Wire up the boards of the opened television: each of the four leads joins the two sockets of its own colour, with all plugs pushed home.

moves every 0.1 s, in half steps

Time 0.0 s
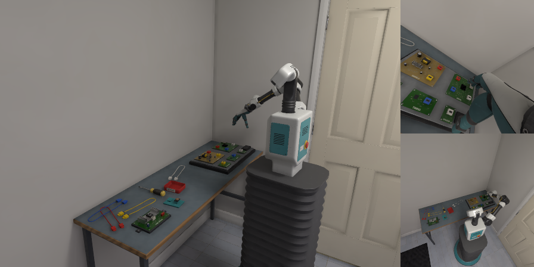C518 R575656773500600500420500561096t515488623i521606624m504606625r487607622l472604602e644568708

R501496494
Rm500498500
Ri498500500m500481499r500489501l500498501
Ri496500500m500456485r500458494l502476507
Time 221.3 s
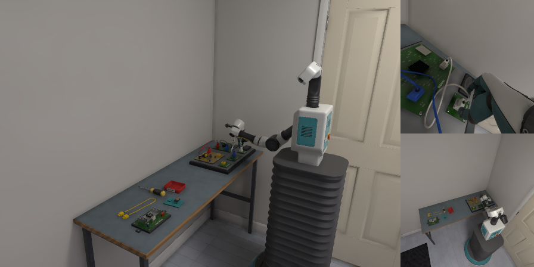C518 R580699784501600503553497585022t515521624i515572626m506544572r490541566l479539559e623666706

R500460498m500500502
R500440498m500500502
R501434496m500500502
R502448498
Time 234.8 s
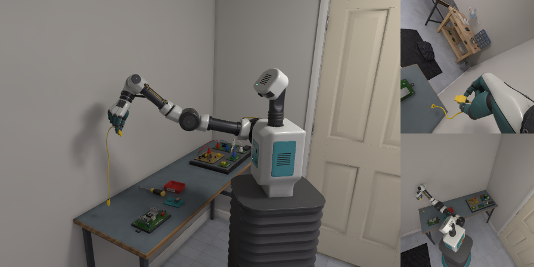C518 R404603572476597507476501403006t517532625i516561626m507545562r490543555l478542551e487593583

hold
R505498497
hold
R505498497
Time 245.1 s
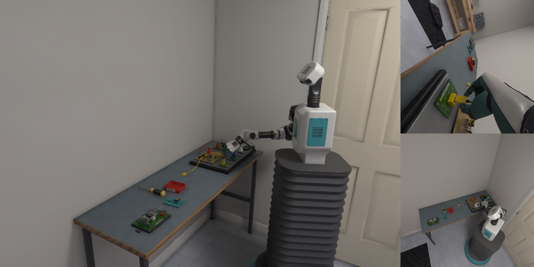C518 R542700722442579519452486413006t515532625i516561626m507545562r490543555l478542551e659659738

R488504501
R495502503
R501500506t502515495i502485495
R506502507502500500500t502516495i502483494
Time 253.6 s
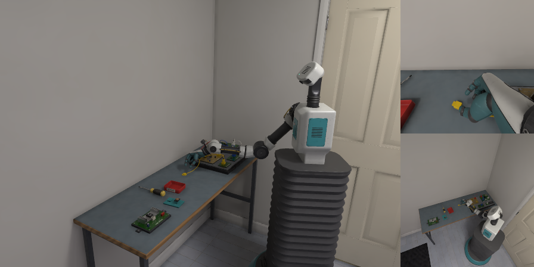C518 R480708704453575453428499570016t515525625i515569626m506543574r490540566l479539560e597671685

R497516495496508499500
hold
hold
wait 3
R504494499
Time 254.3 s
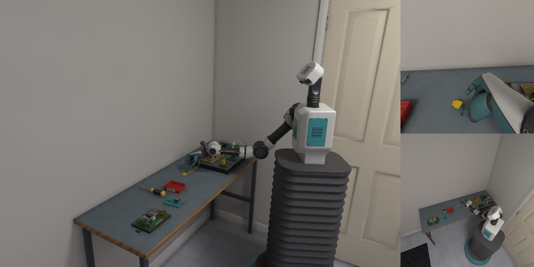C518 R479710704452574453430500571016t515525625i515569626m506543574r490540566l479539560e597670684

hold
hold
hold
R491512490500504500500
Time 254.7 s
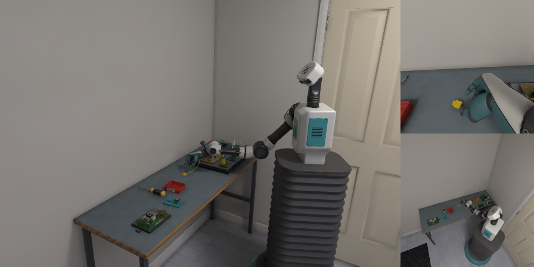C518 R479709704452574453430500571016t515525625i515569626m506543574r490540566l479539560e597671684

R483528481500508498500
R483538477500508498500
R488538484502506500500
R496530491
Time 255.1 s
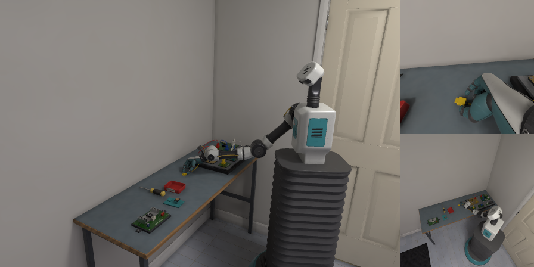C518 R476718700451575456433500574016t515525625i515569626m506543574r490540566l479539560e592667681

R501518496
R502506500
hold
hold
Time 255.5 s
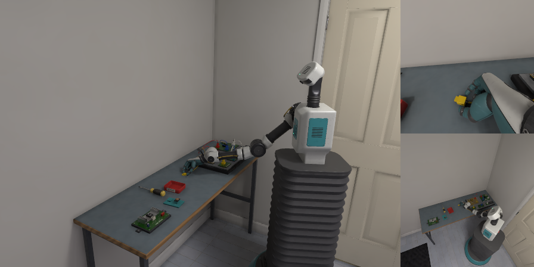C518 R476719701450575456433500575016t516525625i516569626m506543574r490540566l479539560e591666681

Rt499507500i500494500
hold
Ri500494500
Rt499508499i500493500
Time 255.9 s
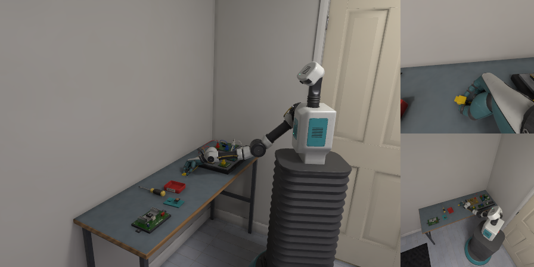C518 R476719700450575456433500575010t516528625i516563626m506543574r490540566l479539560e591666681

Rt498508499i500494500
Rt498502499
Rt500509497i501490497m500500499r500500499l500500499
Rt501517494i503483493m500500497r500500497l501500497
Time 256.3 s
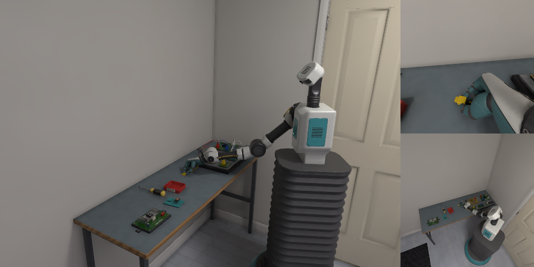C518 R475719701450575456434500575007t516531625i515561626m506543573r490540566l478539559e591666681

Rt502524491i504477490
Rt502522492m500500497r500500497
Rt502522492m500500497r500500497l501500497
Rm500500497
Rm500500497r500500497
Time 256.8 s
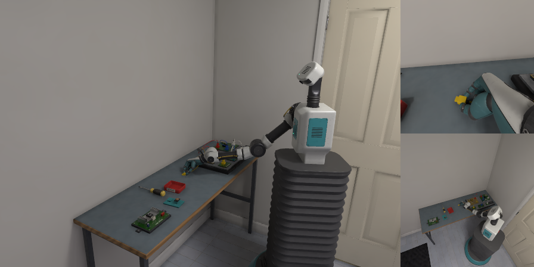C518 R475719701450575456433500575006t516532624i515561626m506544570r490540562l479539555e591666681

Rm500500497r500500497l500500498
R506488499500498500500t503531487i506470485m500500497
R506466501502494502500t503533486i506468484m500500497r500501497l500501498
R508442506507488505500t503530488i506470486m500500497
